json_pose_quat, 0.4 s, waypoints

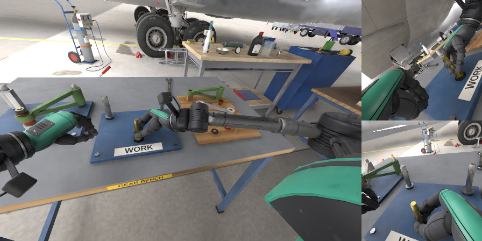R 503 -119 34, 15 72 -68, 98 -22 -1, 4, tips 15 36 124, 24 53 125, 6 57 125, -10 43 56, -22 41 51. L 532 10 55, 36 -47 -80, -48 65 -59, 0, tips 15 -41 123, 21 -51 125, 4 -50 125, -12 -51 122, -27 -53 110. Base. Head -31 30. Camera 169 -47 372, 62 -45 -64, -51 -86 11
{"right": {"position": [0.503, -0.119, 0.034], "rotation": [0.253, -0.716, -0.573, -0.309], "gripper": 0.004, "thumb": [0.015, 0.036, 0.124], "index": [0.024, 0.053, 0.125], "middle": [0.006, 0.057, 0.125], "ring": [-0.010, 0.043, 0.056], "little": [-0.022, 0.041, 0.051]}, "left": {"position": [0.532, 0.010, 0.055], "rotation": [0.102, -0.298, 0.902, -0.296], "gripper": 0.000, "thumb": [0.015, -0.041, 0.123], "index": [0.021, -0.051, 0.125], "middle": [0.004, -0.050, 0.125], "ring": [-0.012, -0.051, 0.122], "little": [-0.027, -0.053, 0.110]}, "base": [0.000, 0.000, 0.000], "head": [-0.543, 0.517]}

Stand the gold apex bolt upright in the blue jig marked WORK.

{"right": {"position": [0.502, -0.119, 0.036], "gripper": 0.000, "thumb": [0.015, 0.037, 0.123], "index": [0.023, 0.053, 0.125], "middle": [0.006, 0.056, 0.124], "little": [-0.021, 0.041, 0.051]}, "left": {"position": [0.532, 0.010, 0.056], "thumb": [0.015, -0.044, 0.123], "index": [0.021, -0.049, 0.125], "middle": [0.004, -0.050, 0.124]}}
